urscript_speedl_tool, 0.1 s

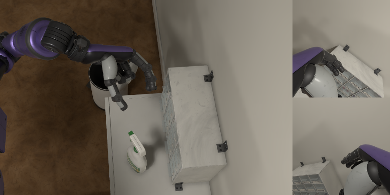R 119 1205 86, 6 49 87, 98 -20 5, 168, tips 26 -18 216, 37 182 218, 7 183 219, -22 184 213, -49 181 180. L 34 1163 545, 50 50 -70, -70 -25 -67, 112, tips 26 -7 218, 41 -144 220, 11 -146 219, -17 -70 116, -37 -68 104. Camera 2329, 5 91 41, 100 -6 0

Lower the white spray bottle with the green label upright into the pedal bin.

speedl(in_tool([0.000, 0.000, 0.000, 0.00, 0.00, 0.00]), a=5) # right
rq_move(0) # right
set_thumb([0.000, 0.000, 0.000]) # right
set_index([0.000, 0.000, 0.000]) # right
set_middle([0.000, 0.000, 0.000]) # right
set_ring([0.000, 0.000, 0.000]) # right
set_little([0.000, 0.000, 0.000]) # right
speedl(in_tool([0.017, 0.096, 0.176, -0.41, -0.34, 0.32]), a=5) # left
rq_move(116) # left
set_thumb([-0.001, -0.031, 0.001]) # left
set_index([0.000, 0.035, 0.001]) # left
set_middle([0.000, 0.040, 0.000]) # left
set_ring([0.000, 0.000, 0.000]) # left
set_little([0.000, 0.000, 0.000]) # left
